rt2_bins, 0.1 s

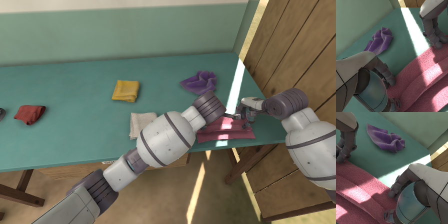R 590 -397 826, -7 0 -100, 100 0 -7, 31, tips 22 32 153, 30 83 154, 6 83 154. L 600 -210 827, -5 1 -100, -98 20 5, 33, tips 21 -31 153, 30 -84 155, 6 -85 154. Base. Head -6 52. Camera 183 -7 1450, 62 -6 -78, -10 -99 0

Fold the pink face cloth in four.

0 127 128 128 128 128 128 124 128 126 128 128 131 128 128 131 129 127 128 127 128 128 128 107 128 133 127 128 123 128 128 123 128 128 128 128 128 128
